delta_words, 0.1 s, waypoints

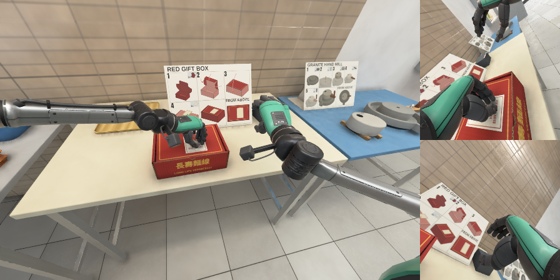R 160 262 418, -2 61 79, -9 -79 61, 50, tips 15 14 125, 21 79 126, 4 80 126, -12 80 122, -27 81 110. L -28 361 397, 19 97 17, -75 26 -60, 7, tips 16 -36 124, 21 -58 125, 4 -58 126, -12 -59 122, -28 -61 109. Base. Head -12 32. Camera 468, 2 66 75, 100 -3 0

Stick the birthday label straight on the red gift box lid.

R away 1 tipright 1 open 1t500500500i500500500m500500500r500500500l500500500 L down 7 away 1 tipnear 1 open 2t500501500i500500500r500500500l500500500 B500500500
